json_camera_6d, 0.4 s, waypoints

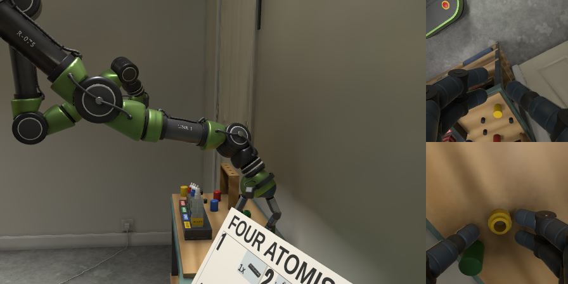R 111 222 1028, -3 99 16, -96 -7 28, 33, tips 0 -25 145, 12 25 146, -12 25 147. L -267 -28 1420, -2 99 17, 44 -14 89, 17, tips 0 18 145, 12 -17 147, -12 -16 146. Base. Camera 1251, 3 -99 -16
{"right": {"position": [0.111, 0.222, 1.028], "rotation": [-0.293, 0.147, -0.945, -0.956, -0.074, 0.285], "gripper": 0.033, "thumb": [0.000, -0.025, 0.145], "index": [0.012, 0.025, 0.146], "middle": [-0.012, 0.025, 0.147]}, "left": {"position": [-0.267, -0.028, 1.420], "rotation": [-0.896, -0.096, 0.434, 0.443, -0.140, 0.885], "gripper": 0.017, "thumb": [0.000, 0.018, 0.145], "index": [0.012, -0.017, 0.147], "middle": [-0.012, -0.016, 0.146]}, "base": [0.000, 0.000, 0.000]}

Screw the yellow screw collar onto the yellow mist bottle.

{"right": {"position": [0.111, 0.237, 1.031], "rotation": [-0.293, 0.149, -0.944, -0.956, -0.072, 0.285], "gripper": 0.034, "thumb": [0.000, -0.025, 0.145], "index": [0.012, 0.025, 0.146], "middle": [-0.012, 0.024, 0.147]}, "left": {"position": [-0.267, -0.027, 1.421], "rotation": [-0.896, -0.096, 0.434, 0.443, -0.140, 0.885], "gripper": 0.017, "thumb": [0.000, 0.017, 0.145], "index": [0.012, -0.017, 0.147], "middle": [-0.012, -0.016, 0.146]}, "base": [0.000, 0.000, 0.000]}
